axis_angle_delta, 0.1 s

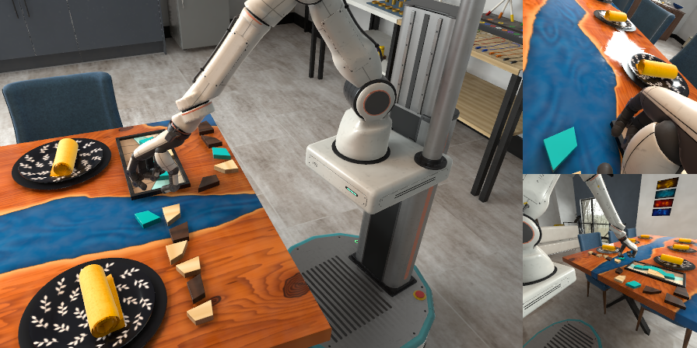R 625 -237 46, 13 19 -97, 64 -77 -7, 29, tips 23 31 155, 23 101 156, 9 62 105, -14 58 93, -30 56 84. Base. Camera 897 762 798, -44 -69 -57, -84 54 0

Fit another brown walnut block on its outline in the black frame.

position: -0.1 6.0 -0.4; rotation: 0.03 -0.12 0.99 14.1; gripper: 2.9; thumb: -0.1 0.0 0.0; index: 0.0 0.0 0.0; middle: 0.0 0.0 -0.1; ring: -0.1 0.0 -0.1; little: 0.0 0.0 0.0
base: 0.0 0.0 0.0
